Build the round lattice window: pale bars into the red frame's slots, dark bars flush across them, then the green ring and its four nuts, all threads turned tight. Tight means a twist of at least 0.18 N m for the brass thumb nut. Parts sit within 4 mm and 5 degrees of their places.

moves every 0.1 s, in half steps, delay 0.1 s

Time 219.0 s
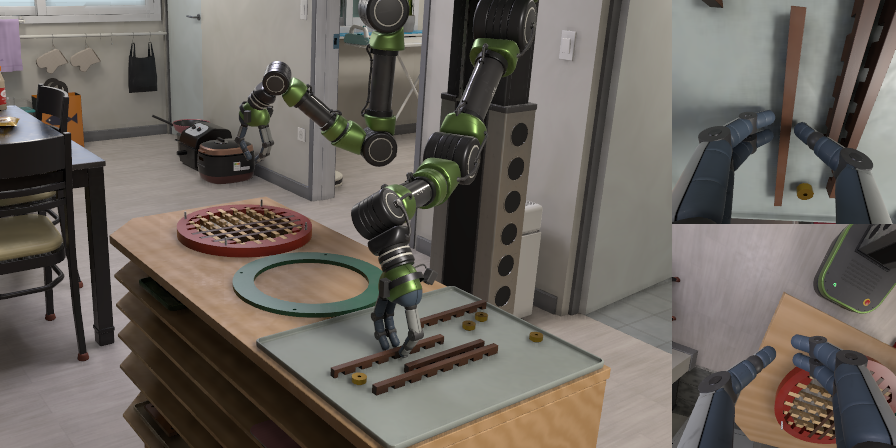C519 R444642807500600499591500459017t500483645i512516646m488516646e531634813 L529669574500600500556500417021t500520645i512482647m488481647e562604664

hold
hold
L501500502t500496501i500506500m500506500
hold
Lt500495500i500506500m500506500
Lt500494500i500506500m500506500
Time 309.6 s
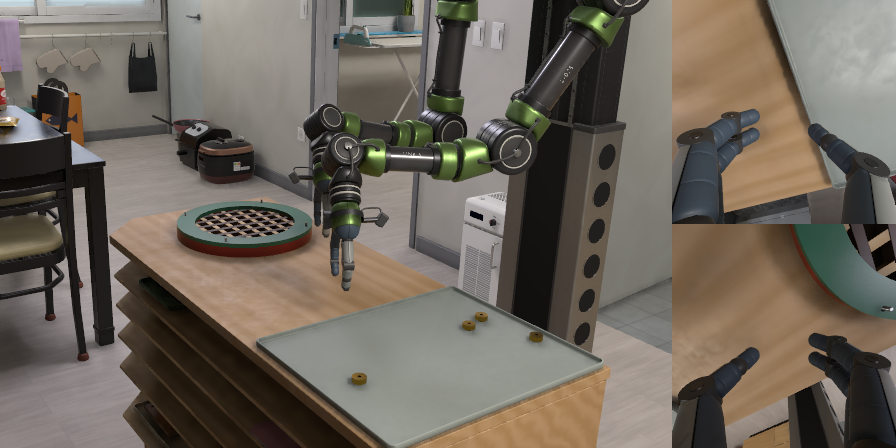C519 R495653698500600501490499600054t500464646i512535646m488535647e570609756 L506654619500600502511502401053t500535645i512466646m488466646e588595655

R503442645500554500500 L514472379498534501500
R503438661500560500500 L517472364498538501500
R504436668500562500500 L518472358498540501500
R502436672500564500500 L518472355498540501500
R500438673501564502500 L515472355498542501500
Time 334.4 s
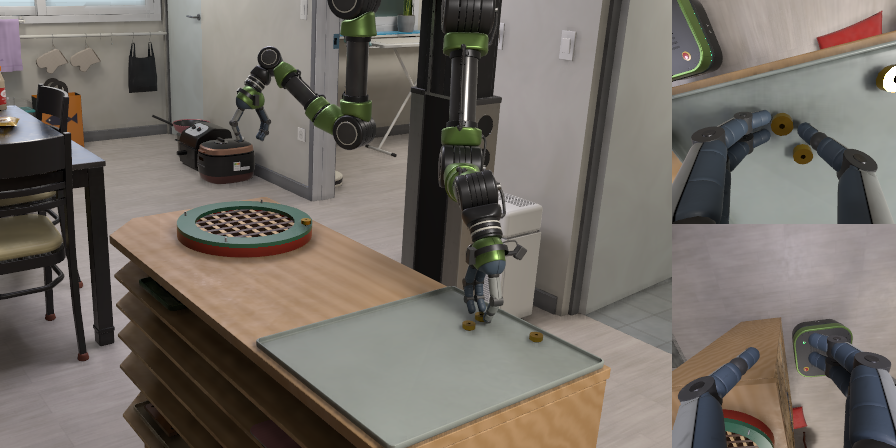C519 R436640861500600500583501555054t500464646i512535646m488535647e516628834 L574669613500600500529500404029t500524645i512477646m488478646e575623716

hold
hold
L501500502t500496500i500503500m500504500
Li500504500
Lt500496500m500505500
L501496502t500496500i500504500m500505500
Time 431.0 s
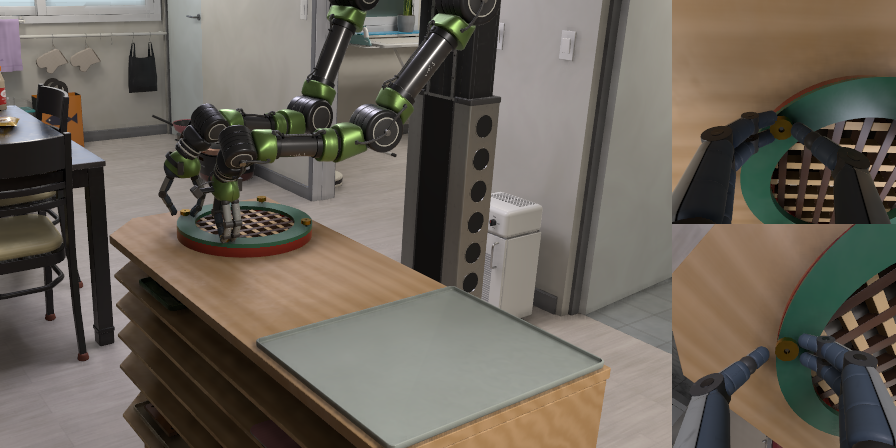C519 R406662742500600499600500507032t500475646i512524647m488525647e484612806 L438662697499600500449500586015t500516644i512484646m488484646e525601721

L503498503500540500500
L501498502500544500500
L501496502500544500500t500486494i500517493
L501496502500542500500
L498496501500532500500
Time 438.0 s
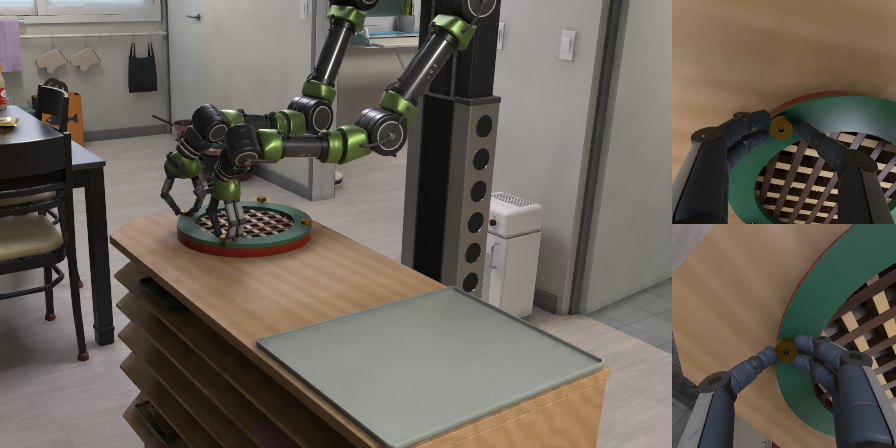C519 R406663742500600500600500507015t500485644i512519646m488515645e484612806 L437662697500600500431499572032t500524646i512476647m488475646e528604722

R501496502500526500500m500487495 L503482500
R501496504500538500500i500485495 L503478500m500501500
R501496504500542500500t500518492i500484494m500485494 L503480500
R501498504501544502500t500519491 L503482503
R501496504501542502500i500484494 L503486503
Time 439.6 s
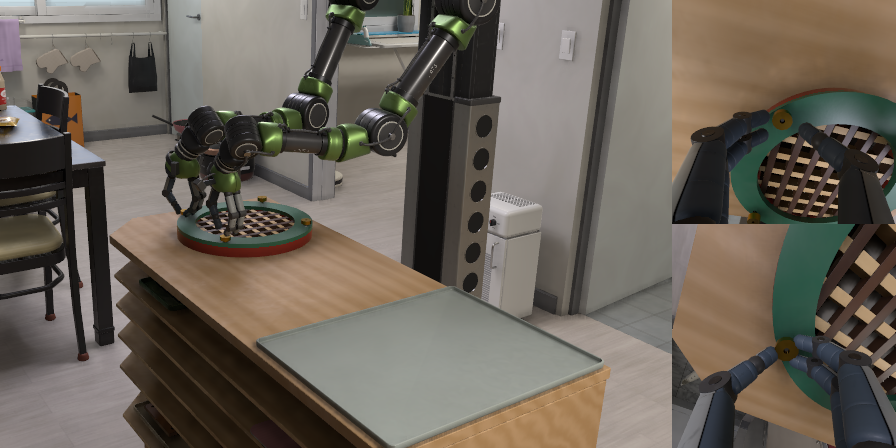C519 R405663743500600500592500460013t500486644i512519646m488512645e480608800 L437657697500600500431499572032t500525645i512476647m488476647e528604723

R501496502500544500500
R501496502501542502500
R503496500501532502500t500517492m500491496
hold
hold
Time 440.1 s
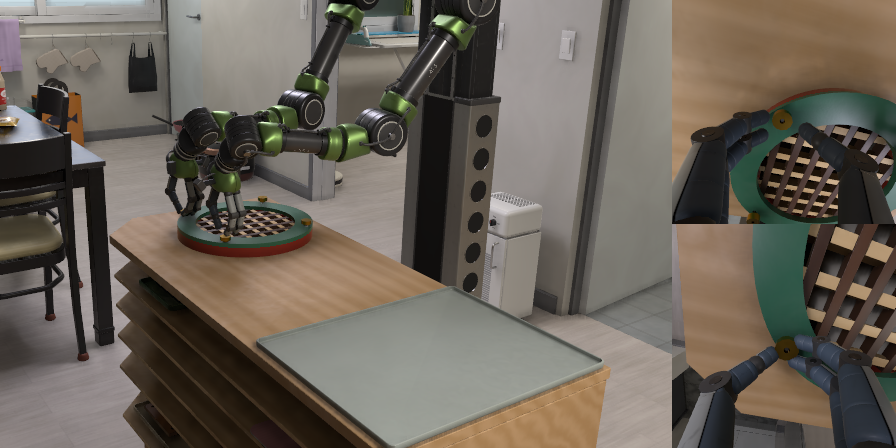C519 R405663743500600500580500440012t500486644i512519646m488511645e478606797 L437657697500600500431499572032t500525645i512476647m488476647e528604723

hold
hold
Rt500512495i500487496m500495498
R503494500t500504499i500496499m500498500
Rt500499500i500501500m500501500
Rt500498500i500502500m500502500
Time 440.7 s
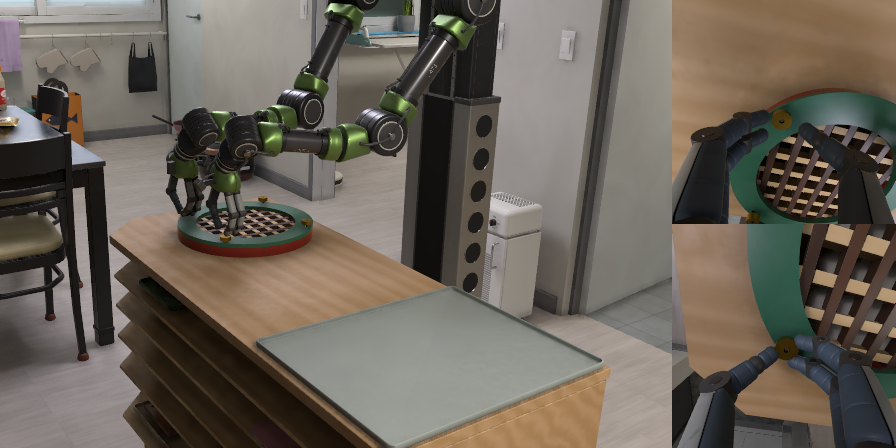C519 R406663743500600500579500438014t500485644i512520646m488511645e478606797 L437657697500600500431499572032t500525645i512476647m488476647e528604723

Rt500497500i500503500m500503500
R503496503t500497500i500504500m500504500
R503486503t500494500i500505500m500509501
R501476502500492500500t500494501i500502500m500509501
R502474499499456498500t500495501
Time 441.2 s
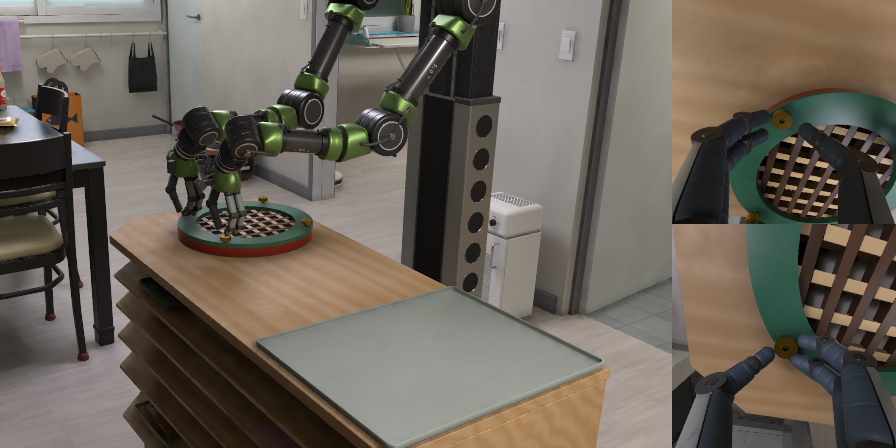C519 R406661743500600500579501439027t500478644i512525646m488519646e478606797 L437657697500600500431499572032t500525645i512476647m488476647e528604723

R503480497499414498500i500499500m500504501
R503488497500380500500
R503492500500366503500t500499500m500502500
R503494500500366503500m500501500
R501496502500376503500
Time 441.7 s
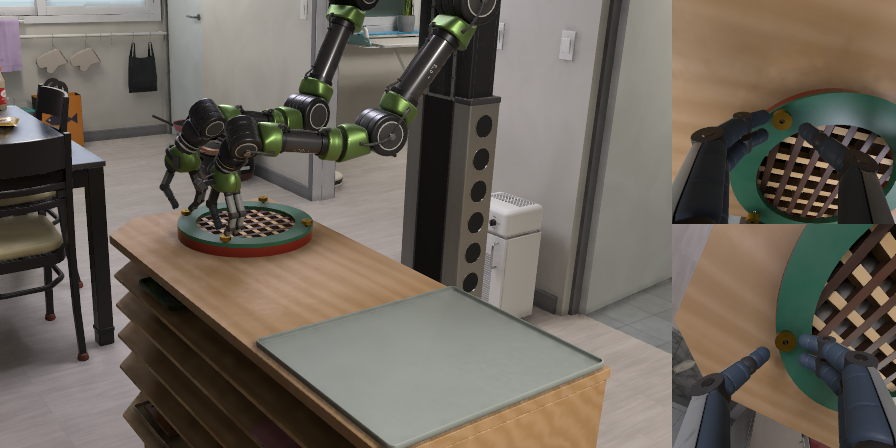C519 R406658742501600500600499507032t500475645i512524646m488523646e483612806 L438657697500600500431499572032t500525645i512476647m488476647e528604723

R500498500500412503500
hold
hold
hold
hold
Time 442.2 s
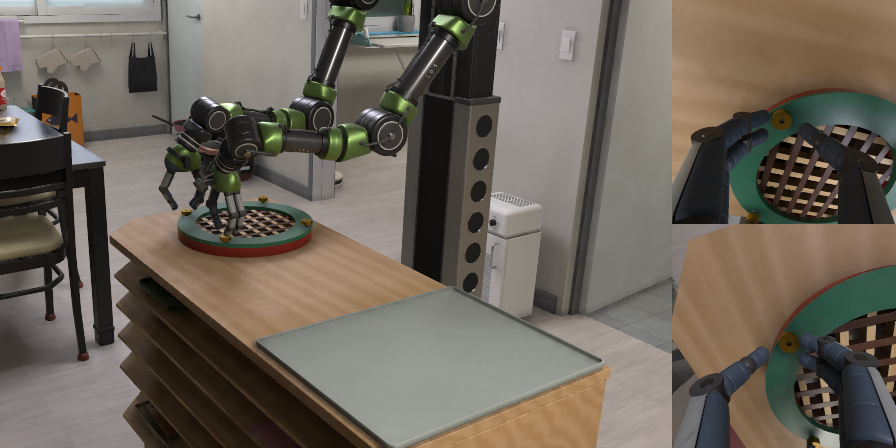C519 R406658742499600500590500544032t500475645i512524646m488523646e484613809 L437657697500600500431499572032t500525645i512476647m488476647e528604722

hold
R504504505499500498500
R508508506
R508514506
R505514503
R504514502
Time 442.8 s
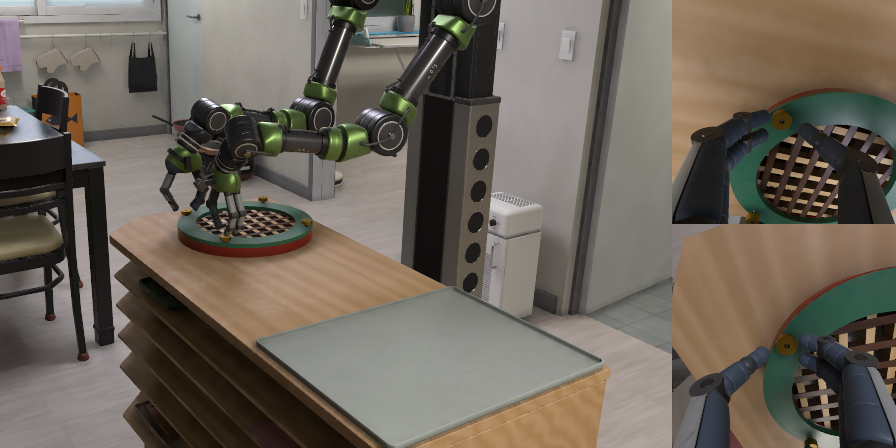C519 R407660743500600500590500544032t500475645i512524646m488523646e485614810 L437657697500600500431499572032t500525645i512476647m488476647e528604723

R501512502
R501508502
R501504502
R503502500
hold
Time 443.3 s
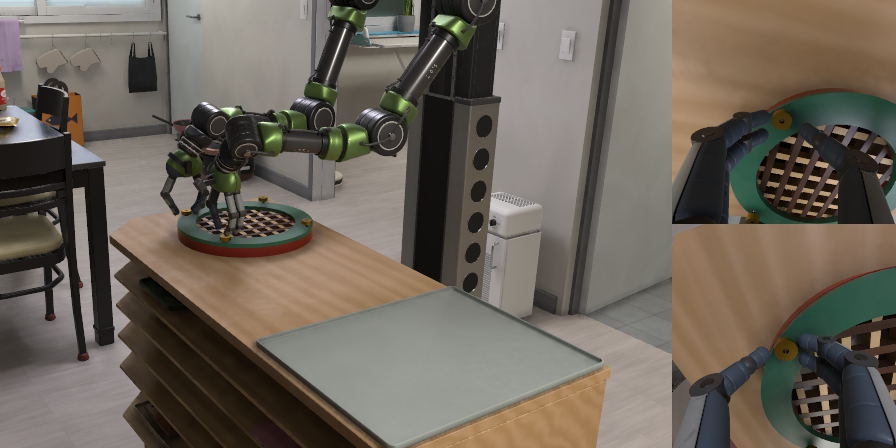C519 R407662743500600500590500544032t500475645i512524646m488523646e485614810 L437657697500600500431499572032t500525645i512476647m488476647e528604723

hold
hold
R500500500t500504500i500496500m500497500
R500500500498498501500t500510500i500489500m500490500
Rt500505498i500496499m500496499
Rt500502500i500500501m500498500
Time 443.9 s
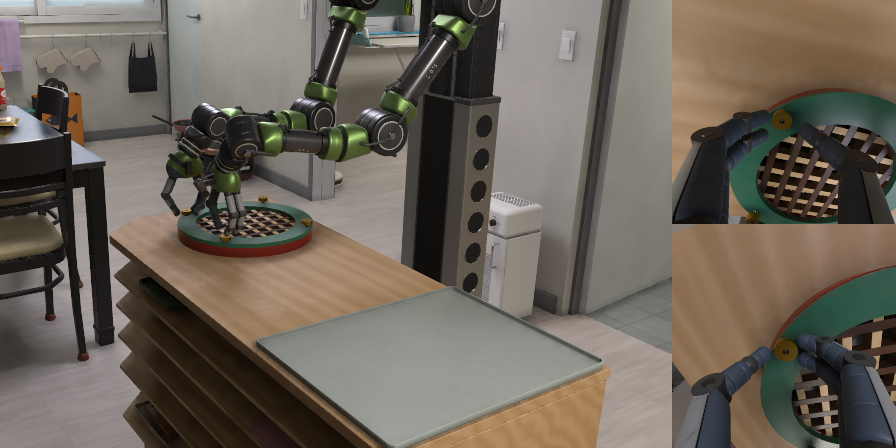C519 R407663743500600500589500545020t500482645i512520647m488518646e485614810 L437657697500600500431499572032t500525645i512476647m488476647e528604723

Rt500504501i500501500m500496501
Rt500506499i500493498m500495499
Rt500513495i500487496m500490497
Rt500517491i500483494m500487494
R503498500t500515493i500485495m500489495
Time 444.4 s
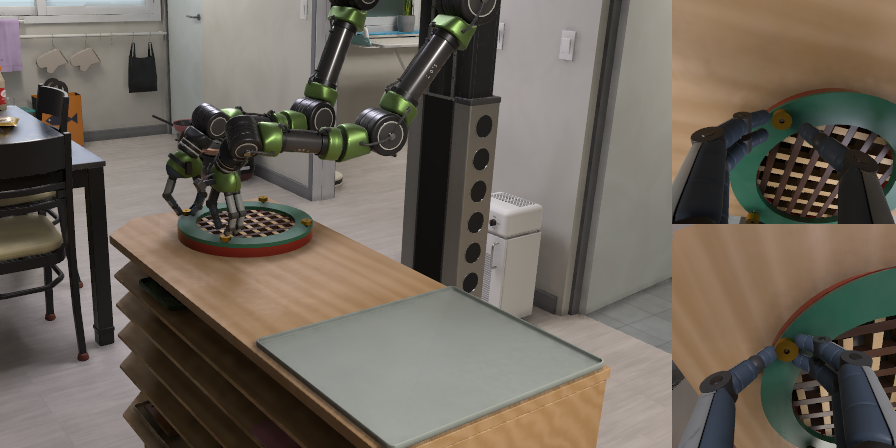C519 R407663743500600499589500545015t500485644i512519646m488515645e485614810 L437657697500600500431499572032t500525645i512476647m488476647e528604722

R503498500500502500500t500515494i500484495m500488496
R503498500500514500500t500516493i500483495m500488496
R501498502500528500500t500517492i500482494m500487495
R501498502500538500500
R500498500500542500500t500518492
R500498500498532501500i500483494
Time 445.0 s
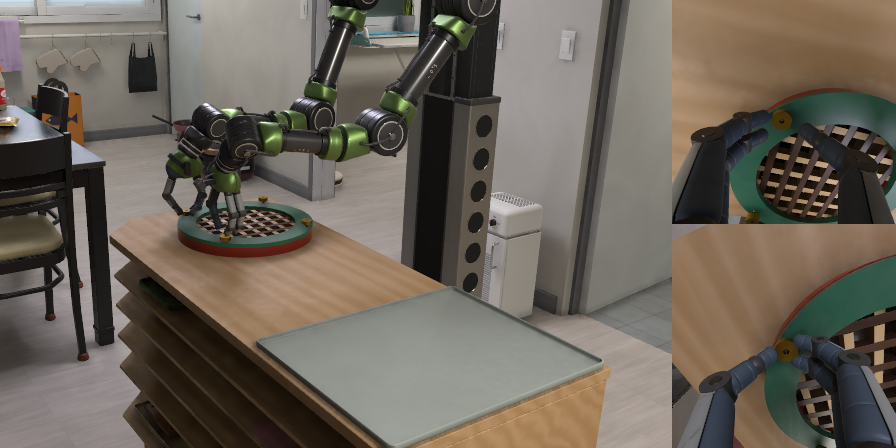C519 R407663743500600500595500532014t500485644i512518646m488514646e485613809 L437657697500600500431499572032t500525645i512476647m488476647e528604723

Rt500517492m500488495
Rm500491497
Rt500516493m500492497
Rt500515493i500484494
Rm500493497
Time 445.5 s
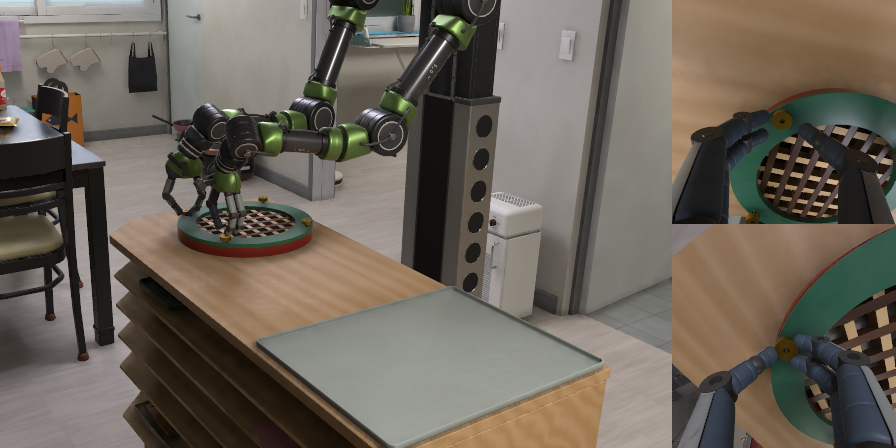C519 R406663742500600499598500522013t500485644i512519646m488512645e485613808 L437657697500600500431499572032t500525645i512476647m488476647e528604723

R501498504500508500500
R501498504500518500500
R501498504500528500500
R501498504500534500500
R501498504500538500500
R502498506500538500500
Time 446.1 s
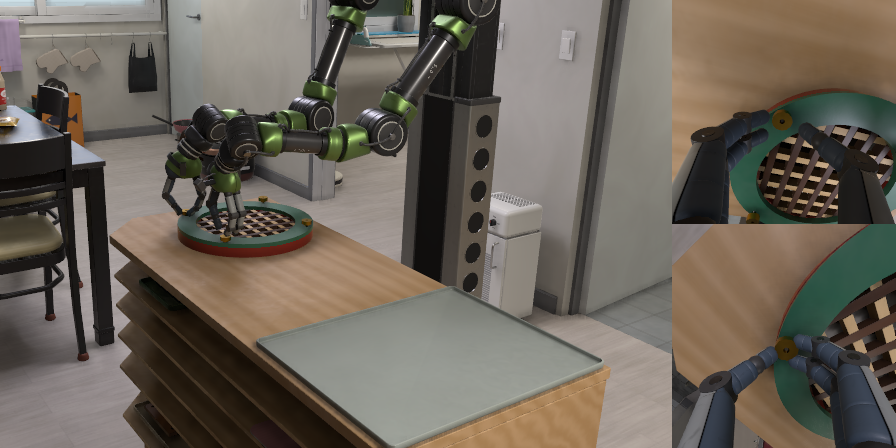C519 R406663742500600499600500508013t500485644i512519646m488511645e484612806 L437657697500600500431499572032t500525645i512476647m488476647e528604723

R502498506500534500500
R502498506
Rm500496499
hold
hold
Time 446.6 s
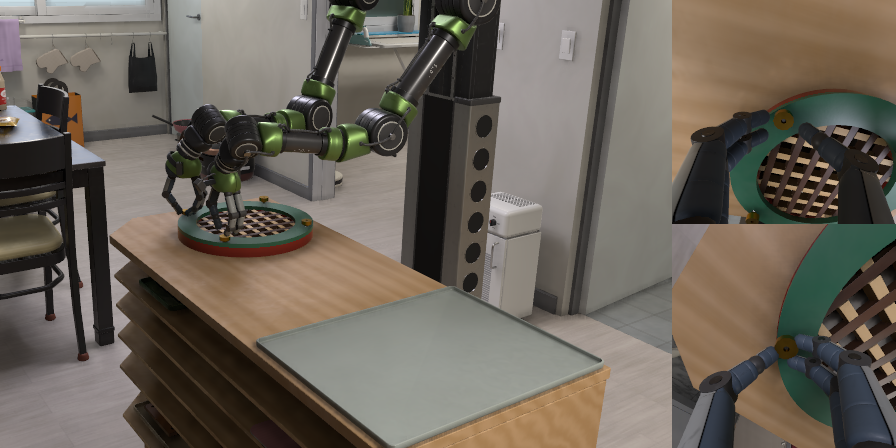C519 R406663743500600500600500492012t500486644i512520646m488510644e483611805 L437657698500600500431499572032t500525645i512476647m488476647e528604723

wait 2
Rt500508497i500491497m500498499
R501496502t500499500i500499500m500501500
Rt500498500i500501500m500502500
Rt500497500i500502500m500503500
Rt500497500i500503500m500504500
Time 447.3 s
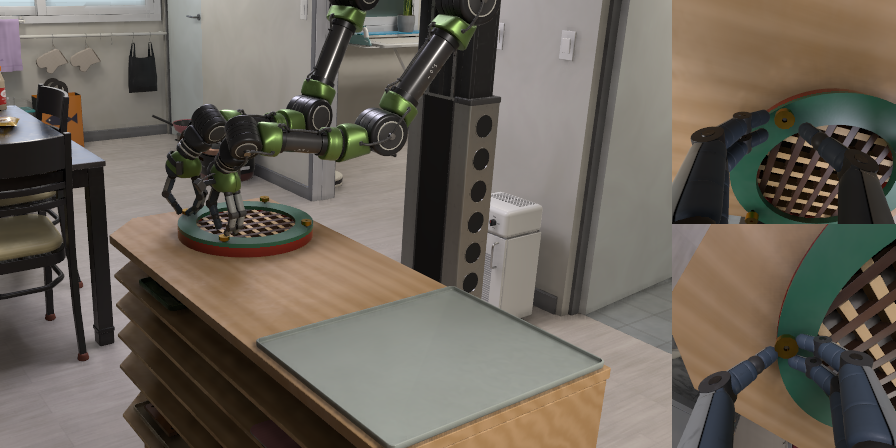C519 R406662743500600499600500491017t500483644i512522647m488512645e483611805 L437657697500600500431499572032t500525645i512476647m488476647e528604723

R503494500t500494501i500504500m500509501
R503484500t500494501i500504500m500509502
R503472500t500495501i500501500m500508502
R501462502t500497501i500499500m500505501
R501458502t500498500
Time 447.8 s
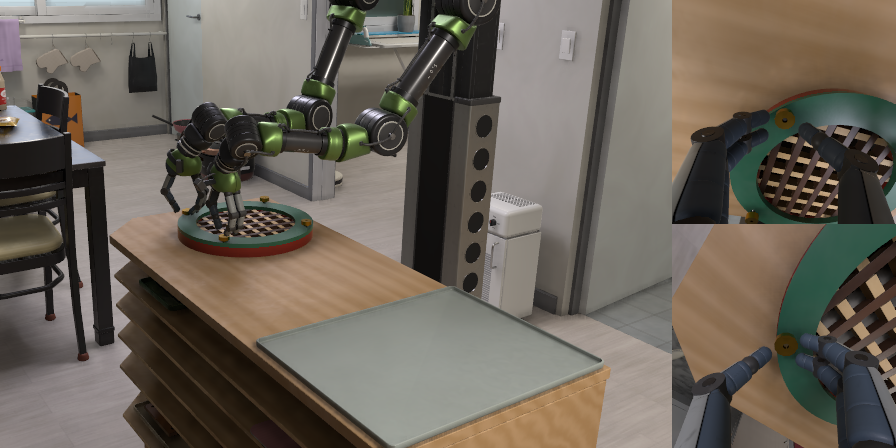C519 R406660743500600499600500491030t500477645i512526647m488521646e483611805 L437657697500600500431499572032t500525645i512476647m488476647e528604723

R501468502m500502500
R501480502t500499500
hold
hold
hold
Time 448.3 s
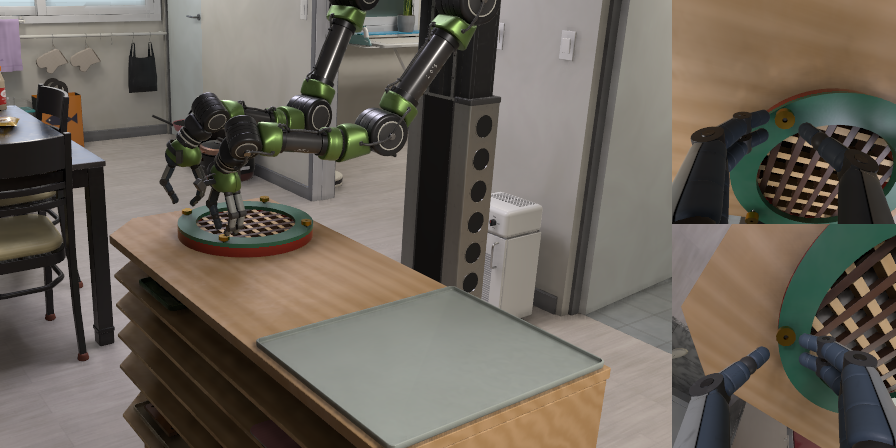C519 R406655743500600499600500491032t500475645i512525647m488524647e483611804 L437657697500600500431499572032t500525645i512476647m488476647e528604723

L501496502
R503492500e497490497 L501490502e496488498
R503478500e497478497 L501478502e496476498
R503460500e497460497 L501460502e496460498
R501444502e497448497 L503444500e496448498
R501432502e496442495 L503432500e496442498
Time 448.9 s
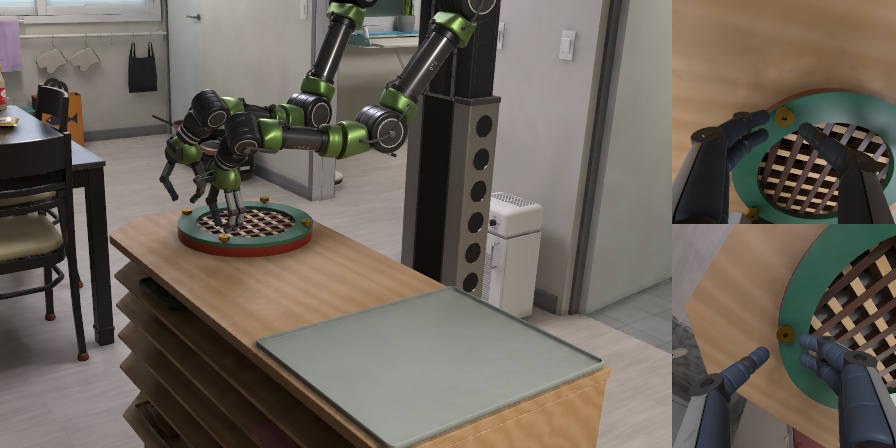C519 R406651743500600499600500491032t500475645i512525647m488524647e483607804 L437654697500600500431499572032t500525645i512476647m488476647e528599723

R501434502e496442495 L503434500e496440498
R501438502e496442495 L501438502e496442498
R501444502e497442497 L501442502e496442498
R501442502e497442497 L501442502e496442498
R501444502e497442497 L501442502e496442498
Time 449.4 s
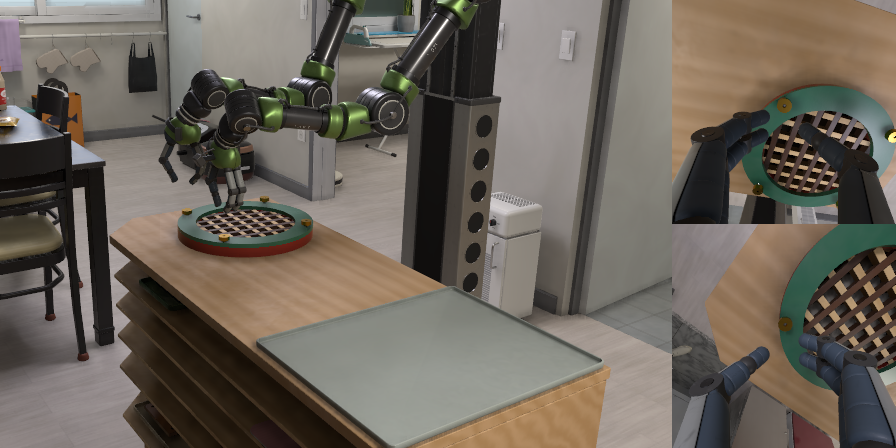C519 R406638743500600499600500491032t500475645i512525647m488524647e483595804 L437640697500600500431499572032t500525645i512476647m488476647e528588722

R503442500e497442497 L503444500e496442498
R503446500e497442497 L504446502e496442498
R503444500e497442497 L504444502e496440498
R501448502e499442498 L501448502e496440498
R503458503e499446498 L501458502e496444498
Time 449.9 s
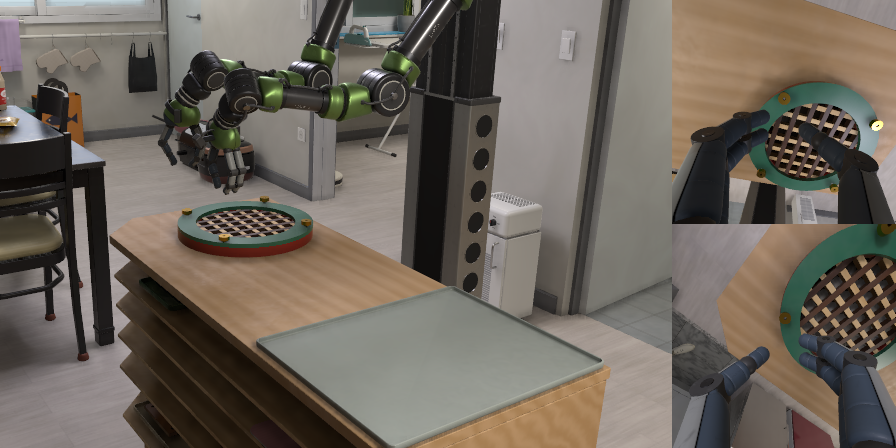C519 R406627743500600499600500491032t500475645i512525647m488524647e483584804 L437629697500600500431499572032t500525645i512476647m488476647e528577723

hold
hold
hold
hold
R515504509500496500500 L515504509499494498500
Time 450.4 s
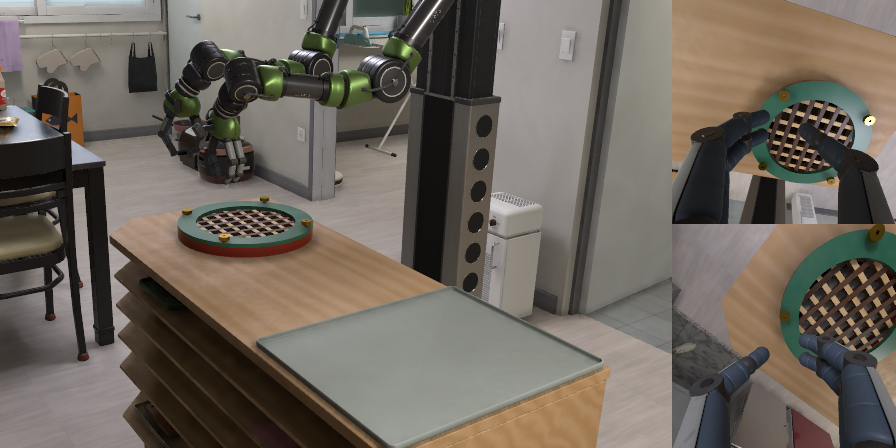C519 R406624743500600499600500491032t500475645i512525647m488524647e483580805 L437626697500600500431499572032t500525645i512476647m488476647e528573723

R531514519500488500500 L532514520499486498500t500496499i500503499m500503499
R562534540500476500500 L563532542498472501500t500500501i500501500m500501500
R590550558500466500500 L591548560498460501500t500497499i500503499m500503499
R612566576498456501500 L615562576498450501500t500501500i500499500m500499500
R627574585498452501500 L627568585500444500500i500500501m500500501
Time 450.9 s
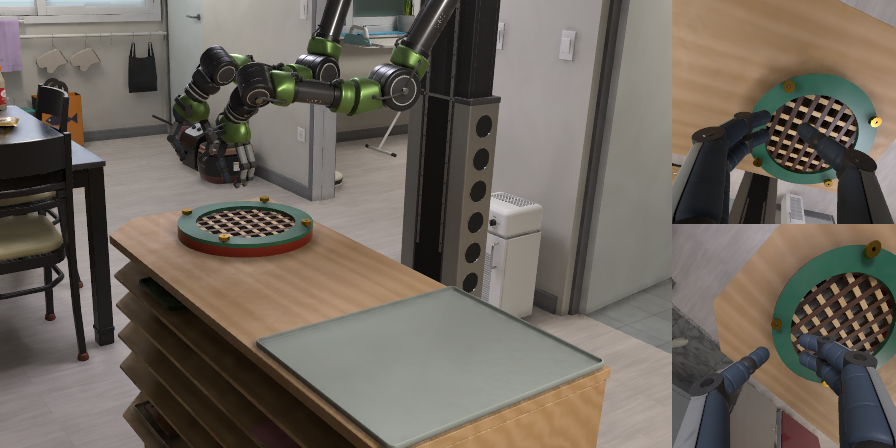C519 R418632751500600500600500507032t500475645i512525647m488524647e494586816 L449633705500600499418500558028t500523645i512478646m488478646e543583731

R631578589500450500500 L632572588500440500500i500499501m500500501
R629578588500448500500 L632574588500440500500
R626578583500450500500 L627572585500442500500
R619572578500452500500 L619568578500446500500
R596554563500462500500 L596550563500456500500
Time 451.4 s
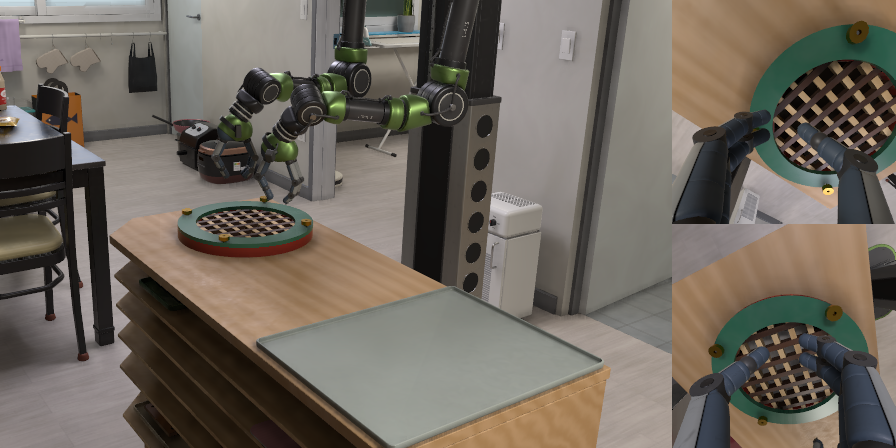C519 R441646766500600500592500538032t500475645i512525647m488524647e516590840 L473647721500600499403500525029t500524645i512477647m488478647e574590746

R569536546500474500500 L569534546500468500500
R539520528500484500500 L540518527500480500500
R519512513 L519510513
L507506505
L501504502500500500500
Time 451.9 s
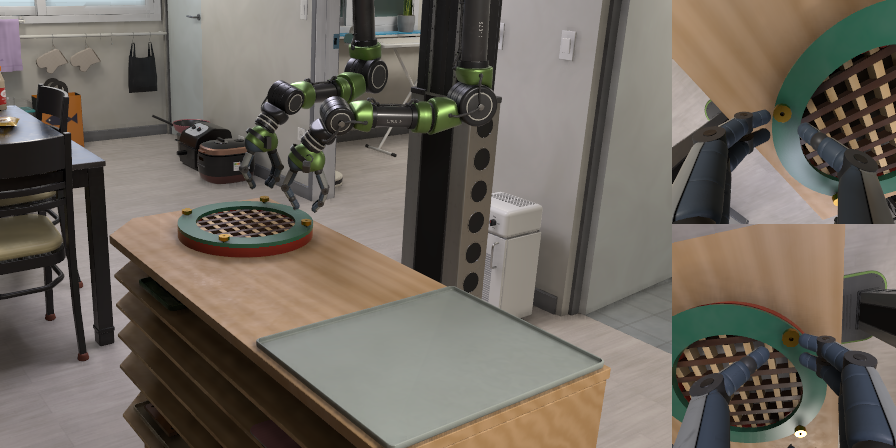C519 R452652774500600500585500552032t500475645i512525647m488524647e523589849 L484653728500600499400500506029t500524645i512477647m488478647e585590748

R501502502
hold
hold
L503500500
L503500500
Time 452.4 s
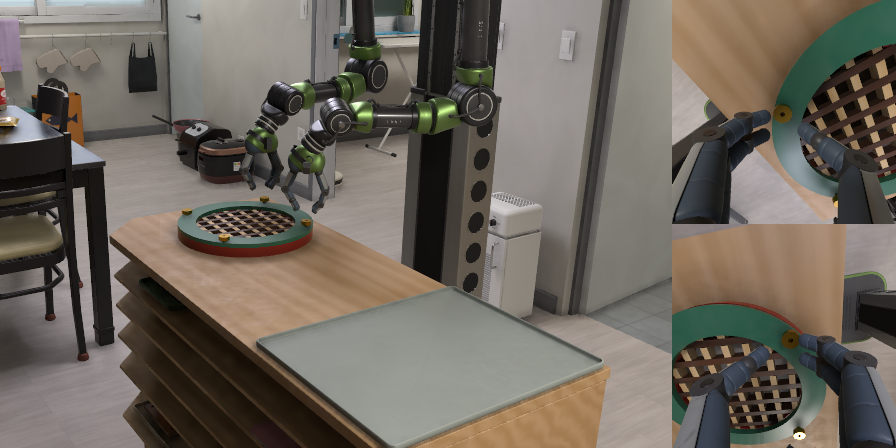C519 R452653774500600500585500552032t500475645i512525647m488524647e523589849 L484653728500600499400500506029t500524645i512477647m488478647e585590748

hold
hold
R503502500t500508500i500491500m500492500 L501502502t500493501i500506500m500506500
R504504502t500502499i500497499m500498499 L501504502t500490501
R506508501t500510497i500491497m500492498 L502508499t500494501i500506500m500506500
R506510501t500504500i500494500m500495500 L502510499t500495500i500506500m500506500
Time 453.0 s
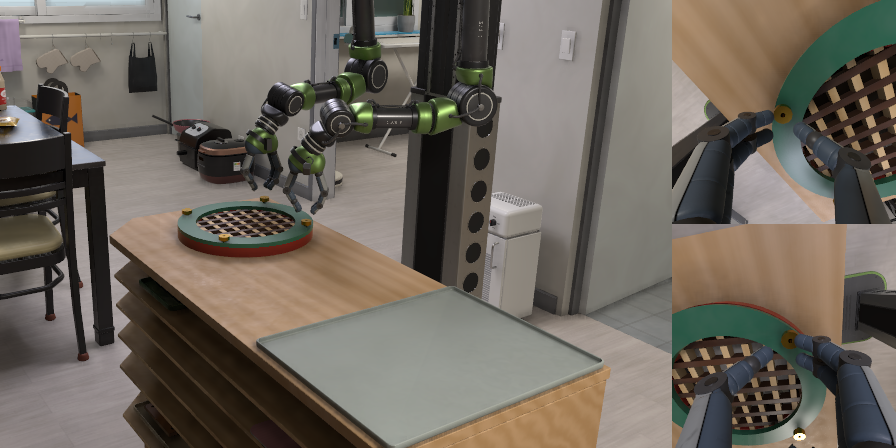C519 R453653774500600500585500552023t500480644i512519646m488520646e523589849 L484654728500600500400500506017t500516646i512482647m488483647e585590748

R506512501t500503501i500496501m500497501 L502512499t500497499i500503499m500503499
R504514502t500501502i500498501m500498501 L500512500t500493497i500505498m500506498
R504514502 L500512500t500499500i500502500m500502500
R505514503t500508497i500493498m500493498 L500512497
R504512502t500502500i500498500m500497500 L500510497m500499501
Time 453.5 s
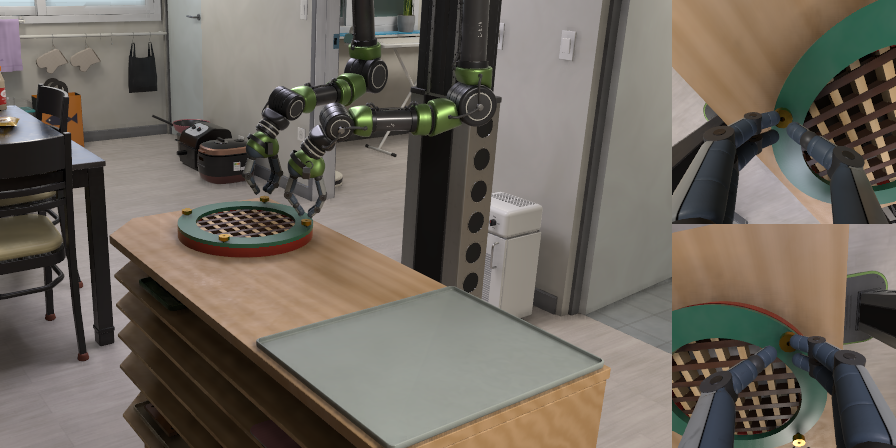C519 R453656774500600500585500552013t500485645i512514646m488515646e523589849 L484657728500600500400500506009t500513645i512487646m488488647e584590748

R504510502t500505498i500496499m500496499 L502510499
R504514502t500498502i500501501m500501501 L501514502
R503518500500508500500t500499501 L501518502501506502500
R504518502500538500500m500501501 L501516502500536500500
R503514503500574500500 L503516503500572500500
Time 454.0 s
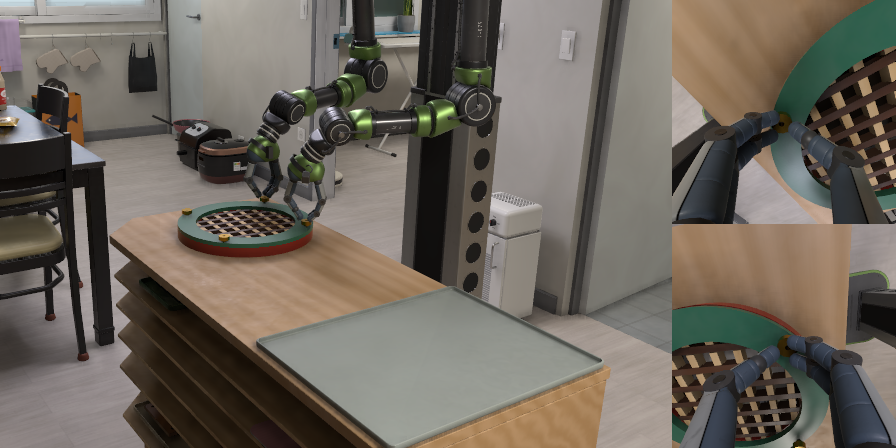C519 R454659774500600500590500544007t500486645i512510645m488511645e522589848 L484659728500600499401500515009t500514646i512487646m488488646e583590748

R501516502499608498500i500502501 L503516503500604500500
R498514501500632500500i500505502m500503502 L501516502502630499500
R497512503500648500500i500506503m500505503 L500514503503644500500m500497501
R497512503501656502500i500507503m500506503 L500514503503654500500m500496502
R498512504503660500500i500508504 L501514504503656500500m500495502
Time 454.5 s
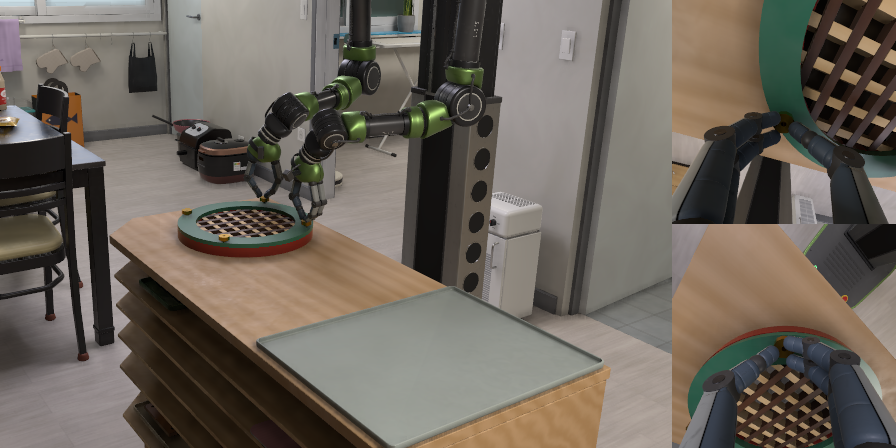C519 R454659775501600498589499455006t500486645i512509644m488509645e515590841 L484659728500600498450502587008t500514646i512487645m488489645e573590745

R500512503503660500500i500509504m500507504 L503514503504658499500i500499502
R500508503503638500500i500510504m500508504 L503510503504636499500m500495503
R500500503503592500500i500511505m500509504 L503500503506592498500
R500494503503526500500i500512505m500510504 L501496504503526497500m500494503
R500492500502450499500i500512505m500510504 L500494503503452497500i500499502
